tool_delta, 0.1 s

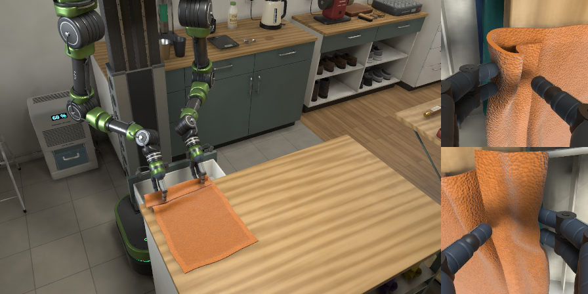R -216 1072 1041, 10 98 -20, -44 22 87, 47, tips 0 -33 146, 12 31 147, -12 32 147. L -62 1069 1132, 16 94 -31, 43 -35 -84, 34, tips 0 26 145, 12 -25 147, -12 -25 147. Base. Camera 1901, 1 62 78, 100 -2 0

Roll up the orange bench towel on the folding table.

R500503503510500500502t500500500i500501500m500501500 L500496504486500500502t500500500i500499500m500498500 B500500500
